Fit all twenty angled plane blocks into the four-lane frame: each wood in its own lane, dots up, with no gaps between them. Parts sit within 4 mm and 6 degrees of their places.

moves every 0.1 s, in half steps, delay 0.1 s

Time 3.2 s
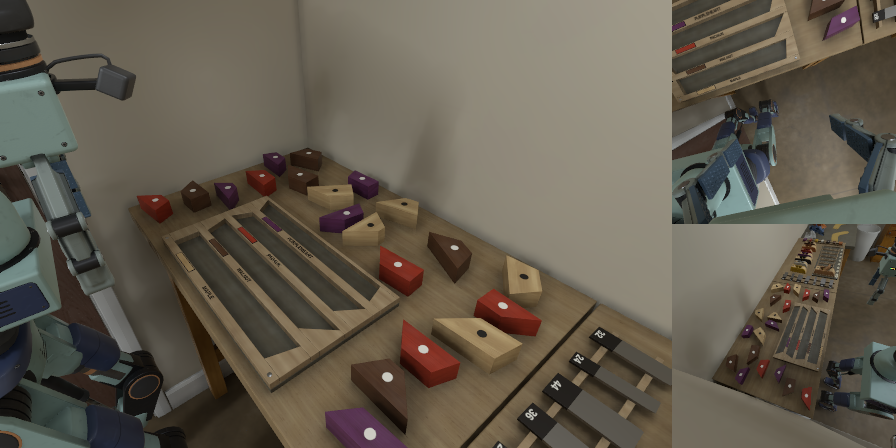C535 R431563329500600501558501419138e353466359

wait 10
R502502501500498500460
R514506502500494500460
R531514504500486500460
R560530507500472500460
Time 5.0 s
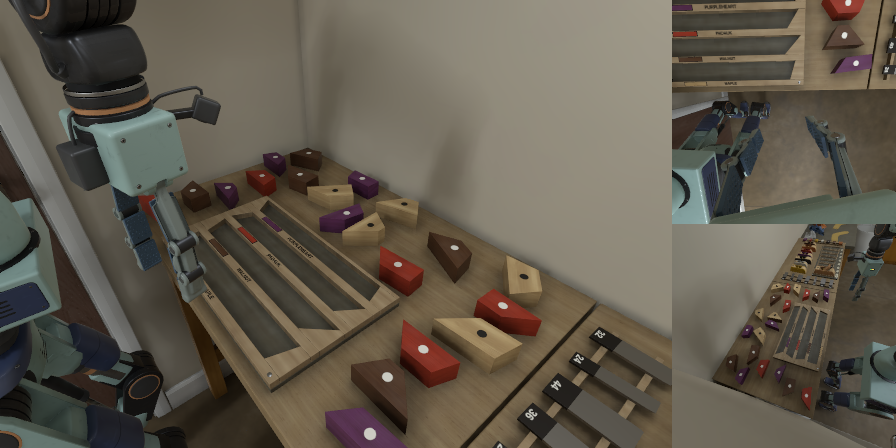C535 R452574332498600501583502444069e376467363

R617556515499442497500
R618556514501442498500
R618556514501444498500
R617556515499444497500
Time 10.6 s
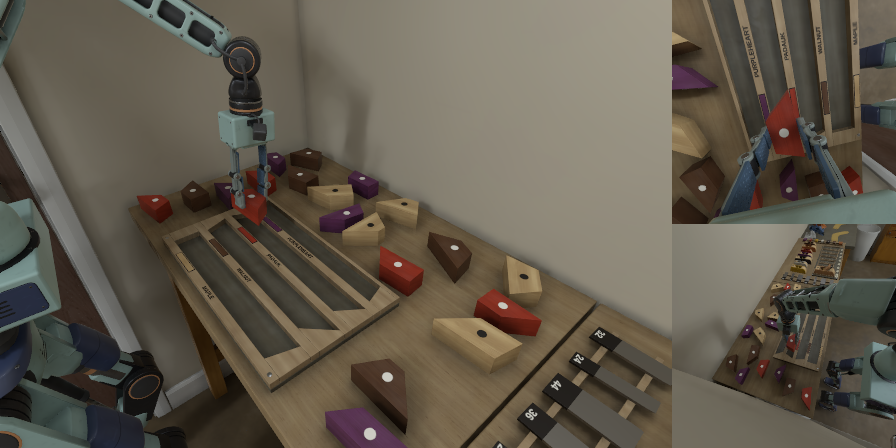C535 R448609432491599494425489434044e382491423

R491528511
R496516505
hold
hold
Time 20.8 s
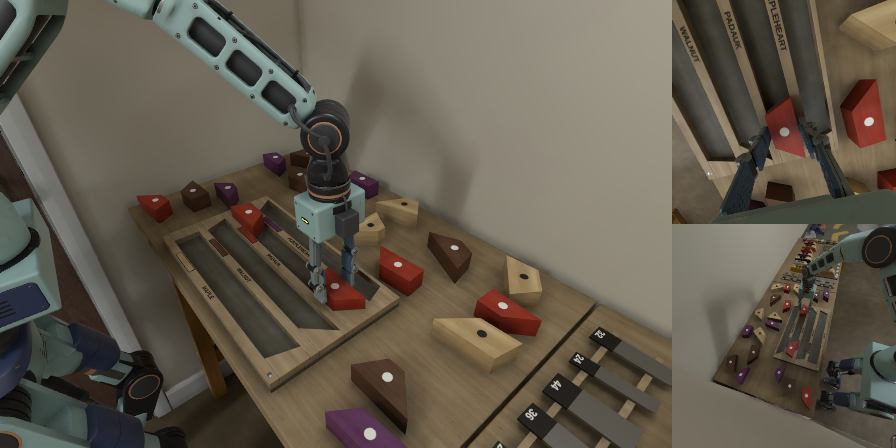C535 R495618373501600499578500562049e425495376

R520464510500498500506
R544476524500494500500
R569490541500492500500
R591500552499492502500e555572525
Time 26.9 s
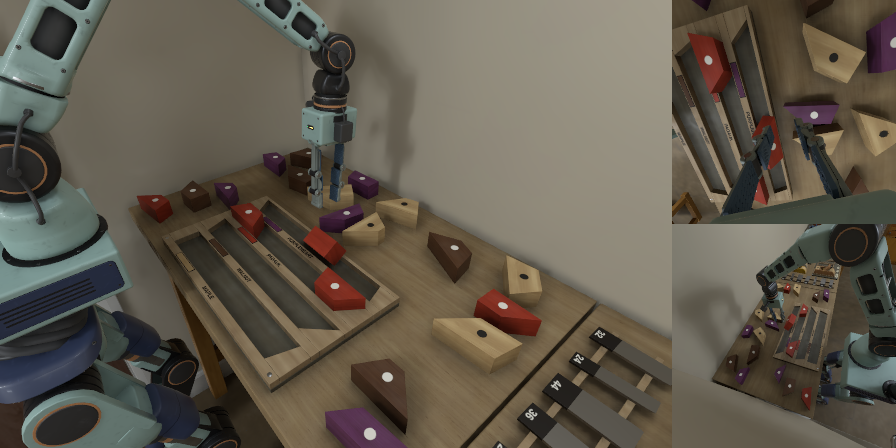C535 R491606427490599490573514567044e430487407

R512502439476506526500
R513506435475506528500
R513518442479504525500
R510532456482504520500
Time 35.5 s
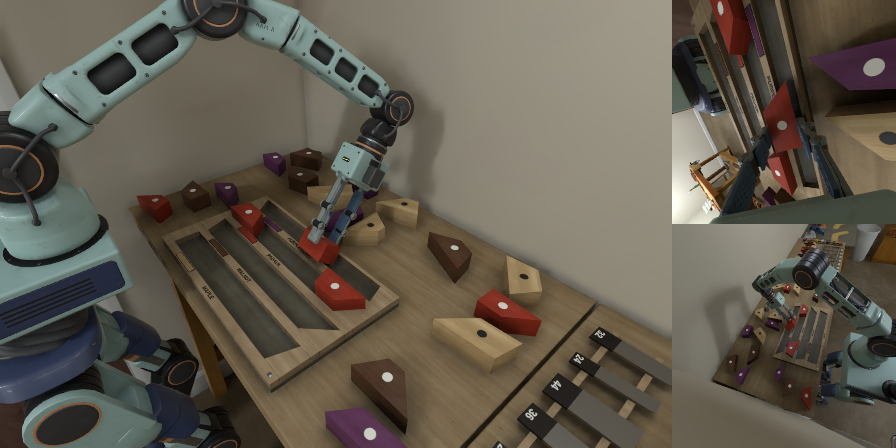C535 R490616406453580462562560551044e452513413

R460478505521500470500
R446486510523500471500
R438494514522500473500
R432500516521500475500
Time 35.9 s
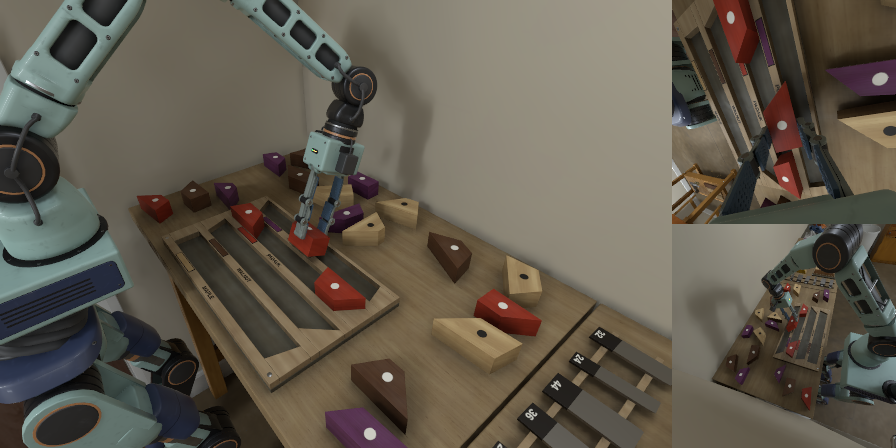C535 R484612407469591474571541557044e436492407

R432502521519500478500
R439504522516500481500
R450506520511500487500
R461506521508500493500
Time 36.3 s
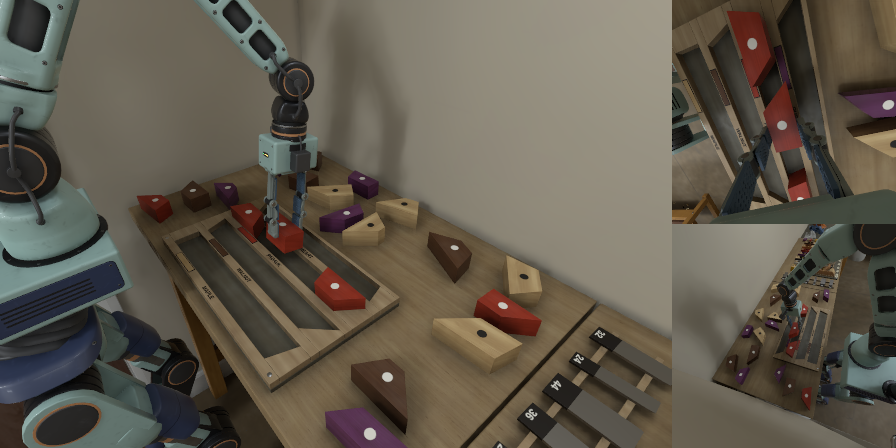C535 R468613411489599489577515562044e420478400

R473504518
R485504513
R493502505
hold
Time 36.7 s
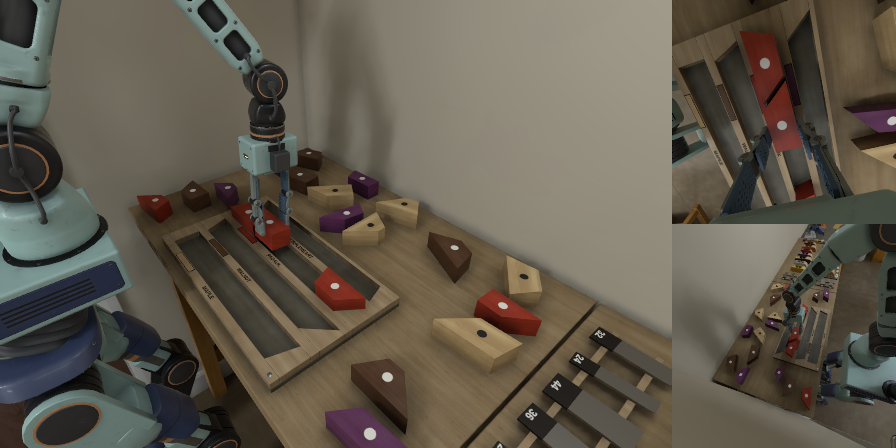C535 R462614415493599493577510562044e416476399

hold
hold
R499504502
R497508505
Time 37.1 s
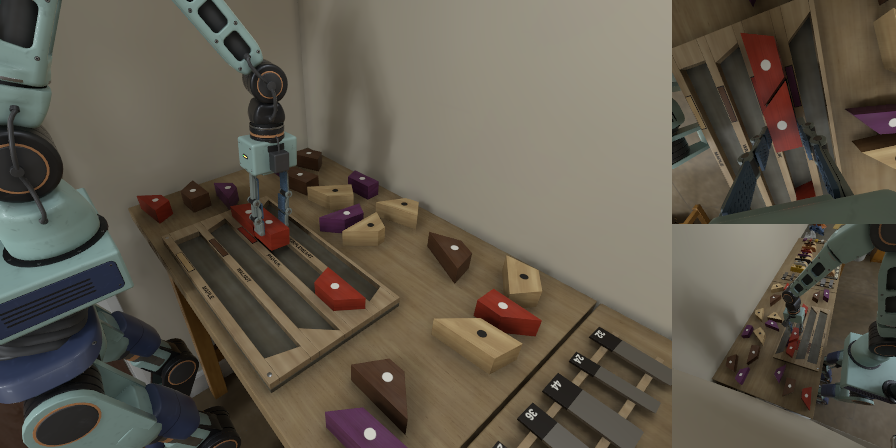C535 R462614415493599493577510562044e416476399

R501510507
R503510508501500498500
R498510504505502494500
R495512497511500487500
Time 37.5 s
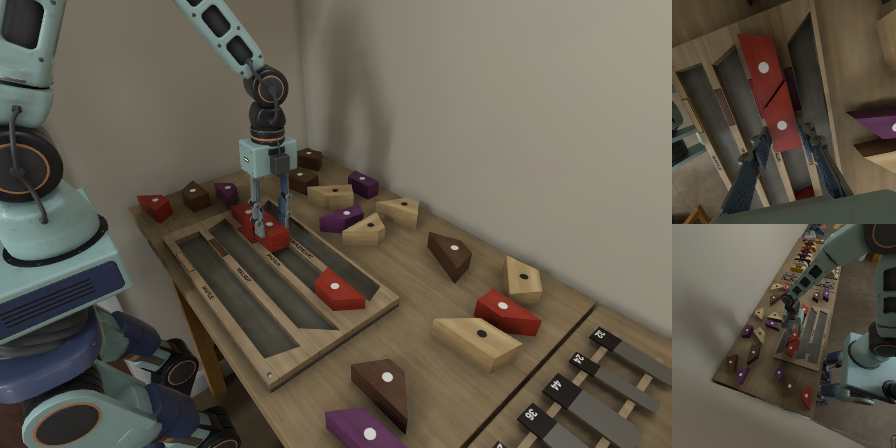C535 R461616416493599493578510562044e417477400

R495510496511500487500
R497510496506502492500
R498506499
hold
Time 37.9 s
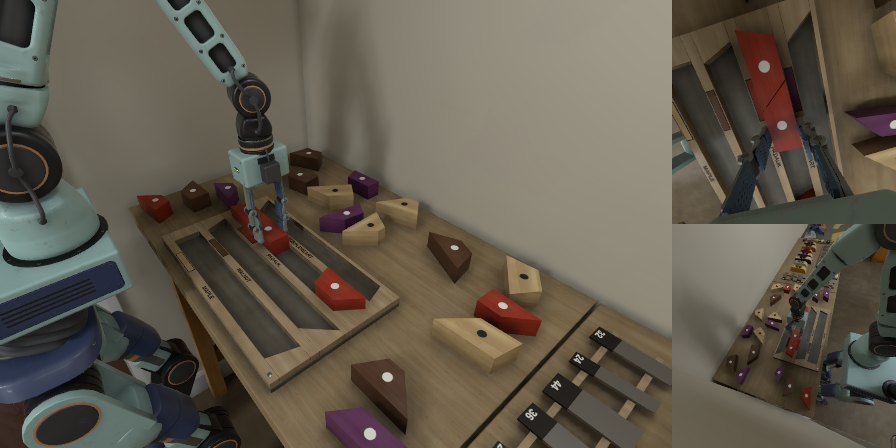C535 R460619415501600499578500562044e415475398

hold
R500502500500500500510
R500502500501500498505
hold
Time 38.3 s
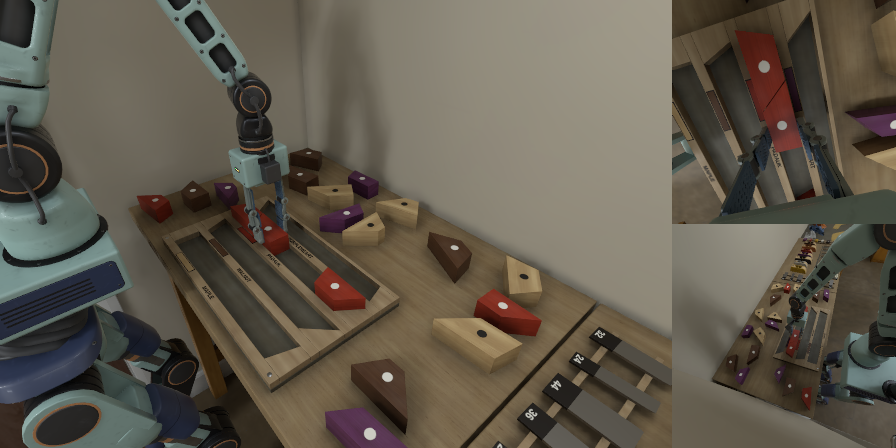C535 R460619415500600499578500562044e415475398

hold
R500494500
R500482500
R498472504
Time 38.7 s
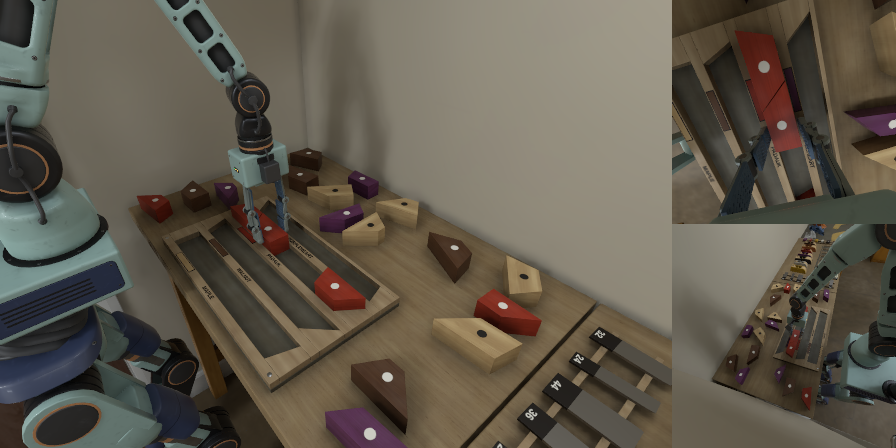C535 R460618415501600499578500562049e415475397

R497466512
R498472532499500502505
R494488559
R492498587
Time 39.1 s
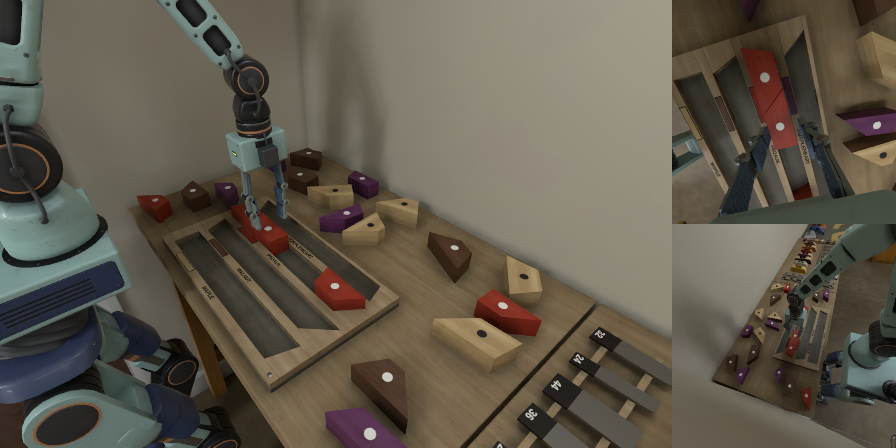C535 R460612420501600499578500562054e410473396

R488500608
R487500616e499520557
R486500622502502501500e497524561
R486500622
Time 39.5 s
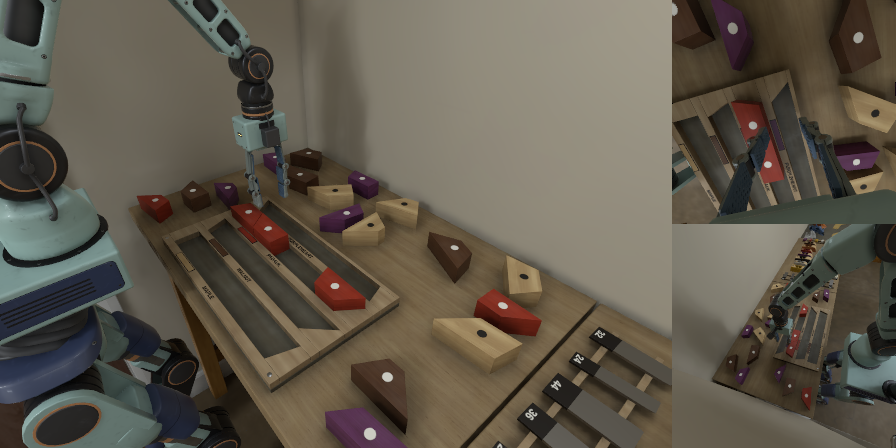C535 R457612444500600498579501562054e411476406

R486502617
R488500618
R487500620
R488500618
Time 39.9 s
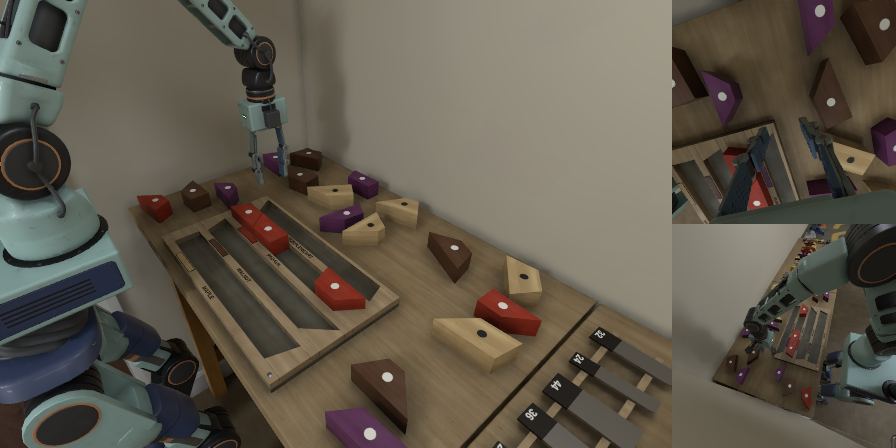C535 R454612470500600498579501561054e411483419

R488500618501502498500
R488500618
R486502617
R488506603
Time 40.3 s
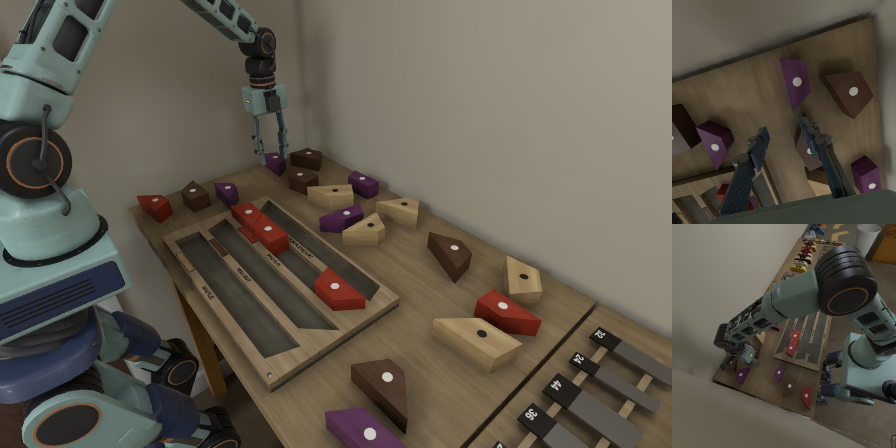C535 R451612496500600498579501561054e411494433

R491512582502502501500
R494518559
R498520528
R499514511
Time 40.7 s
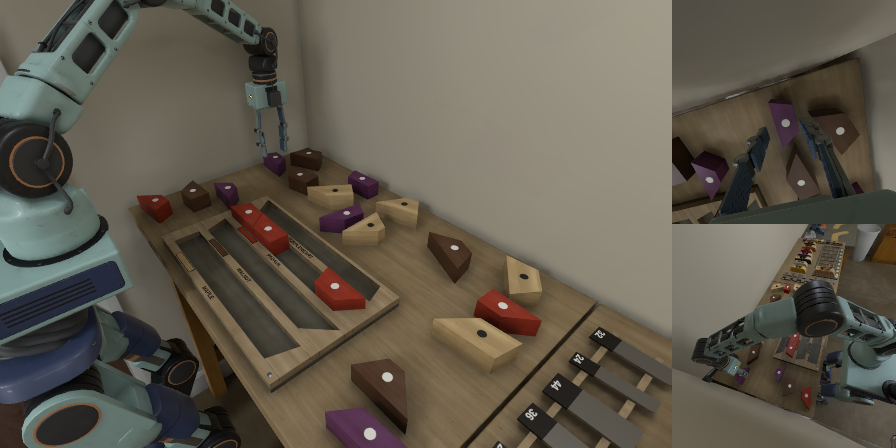C535 R449615512499600497580502560054e412506443

hold
hold
hold
hold
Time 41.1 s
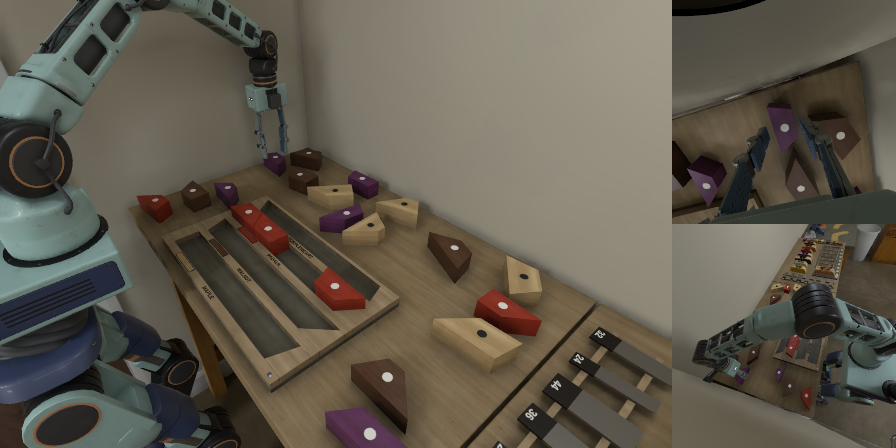C535 R449616513500600498580501560054e412507444

hold
R502512496e496502505
R504524497503500499500
R501530498
R501524498500500500476
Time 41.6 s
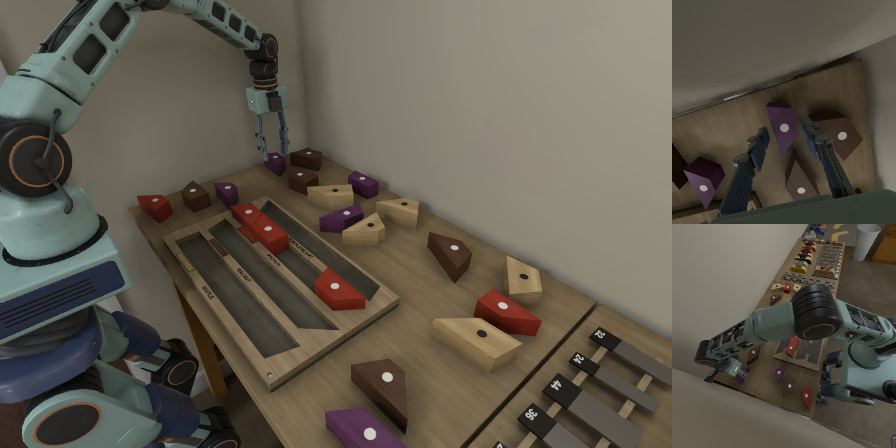C535 R450619512500600499580501560054e412508445

R500514500
hold
hold
hold
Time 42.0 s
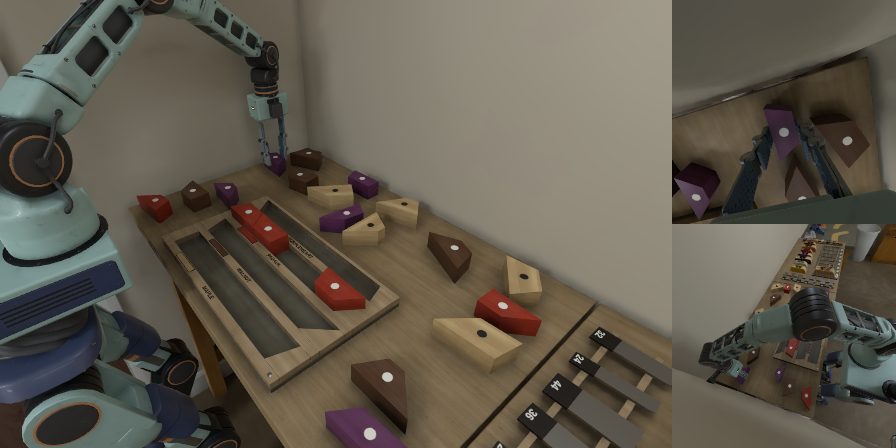C535 R450622512500600499580501560040e412509446

hold
R500496500
R500484500
R501466498500502500500
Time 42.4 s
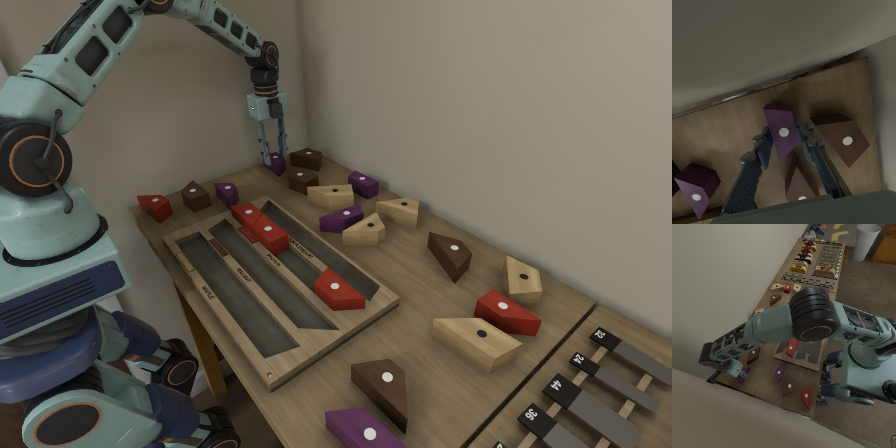C535 R450622512500600499580501560039e412509446

R502446487500514500500
R502434477499530502500
R506440461499548502500
R509452449497564501500
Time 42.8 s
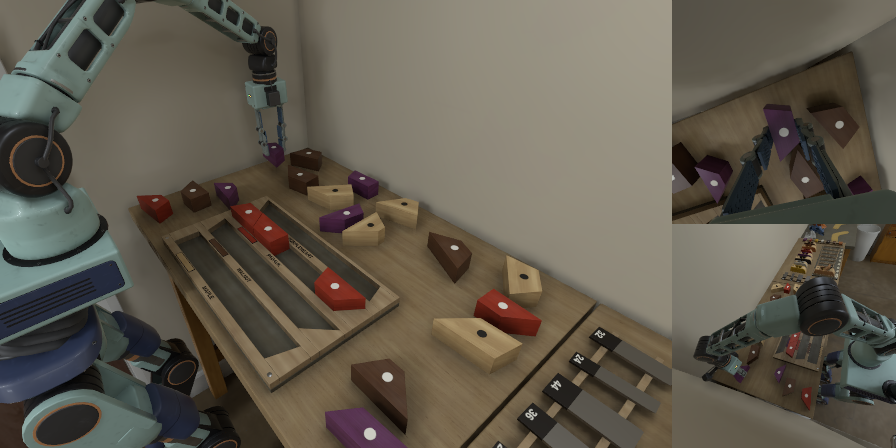C535 R450612510500600499586501551039e410503442

R508476442496572503500
R508492442496576503500
R507500439496580503500e480478486
R507500439496578500500
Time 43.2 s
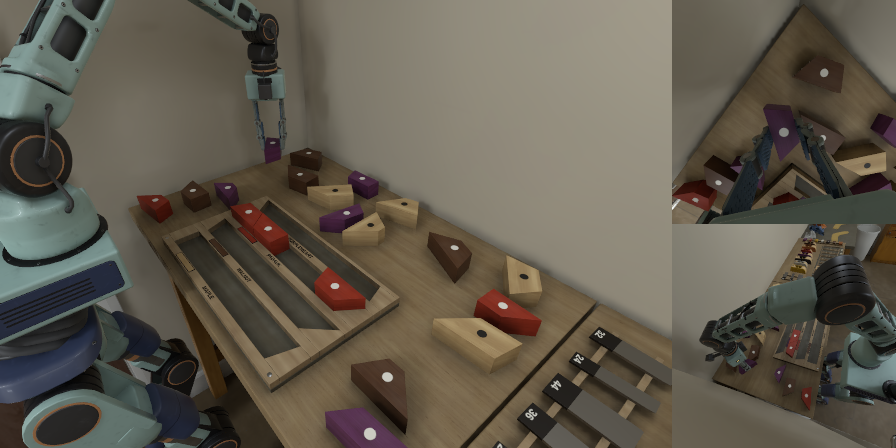C535 R451605499498600498600502508039e407495436

R509498440496578500500
R510500438496578500500
R510500438496578500500
R509500440493576501500
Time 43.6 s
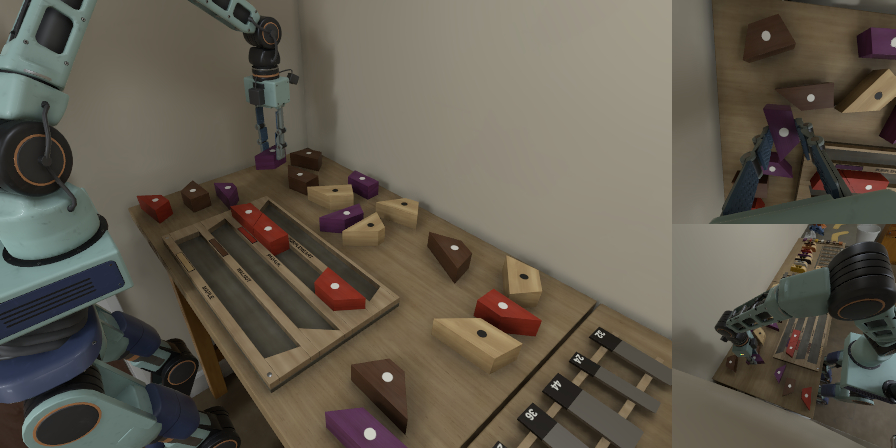C535 R453605486496600497587502450039e403490433

R509498440493576501500
R509500440494578499500
R509500440495578497500
R508498437494578499500e485492495
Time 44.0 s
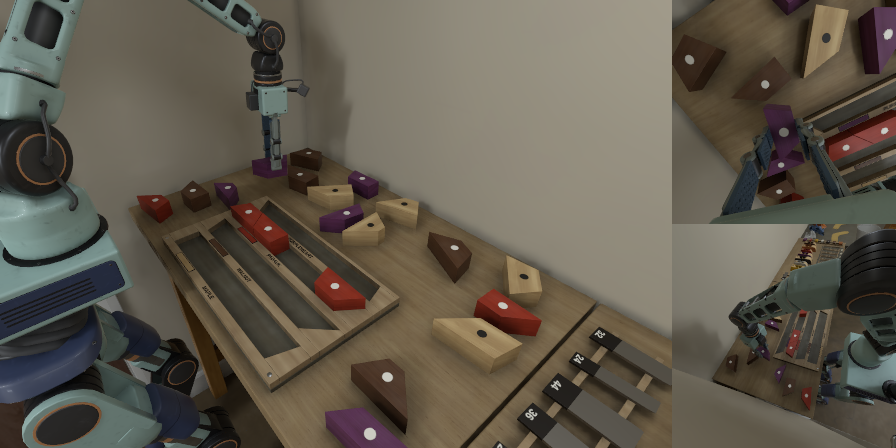C535 R456605471493600496537499407039e401487430

R508498437494578499500
R507500439492578498500
R509500440492576498500
R509500440492576498500
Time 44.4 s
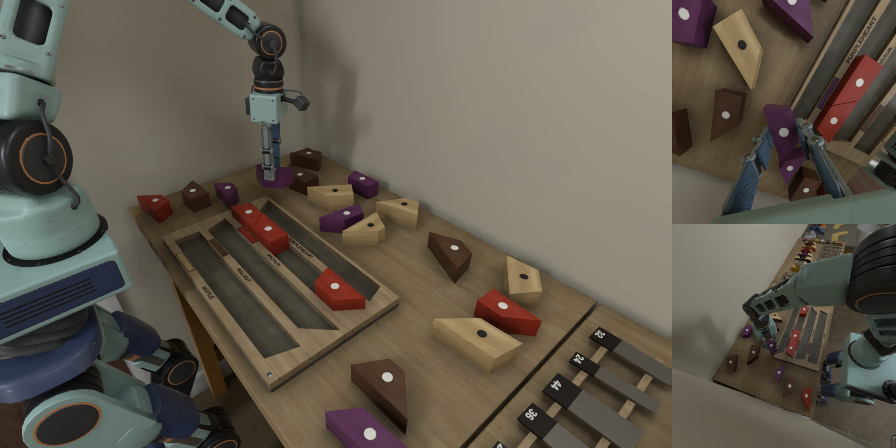C535 R457605457492600496478494403039e399485428

R507504444492572498500
R506510452493564497500
R500526471495546497500
R495538487496528498500
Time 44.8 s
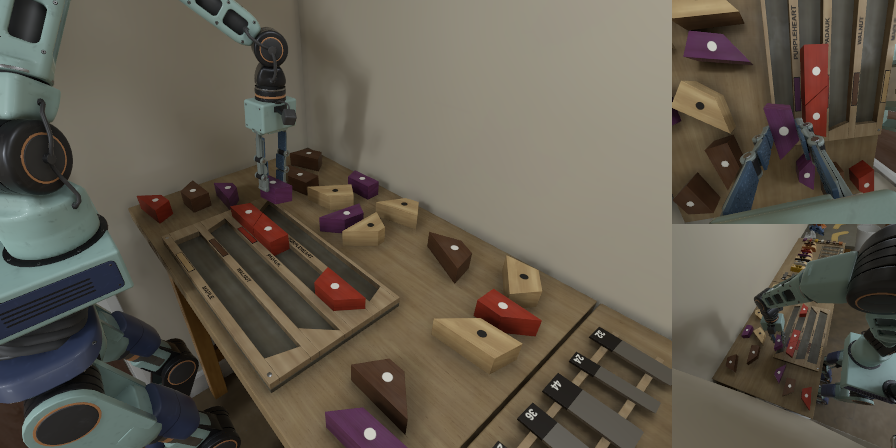C535 R459606445491599495431490428039e398485428

R494540499498512499500e501522525
R493530505
R496516503
R500504500500500500500
